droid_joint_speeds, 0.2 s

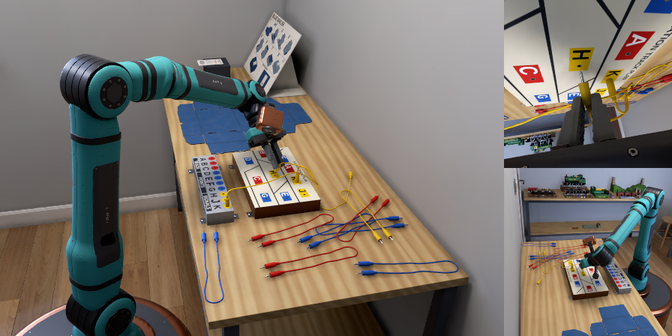R joints -26 4 110 -44 86 121, 629 103 888, 8 -73 -68, 99 11 0, 11. Camera 20 -981 1604, 37 78 -51, 90 -43 1

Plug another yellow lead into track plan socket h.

[0.02, 0.01, 0.04, -0.01, -0.05, 0.02, 1.00]
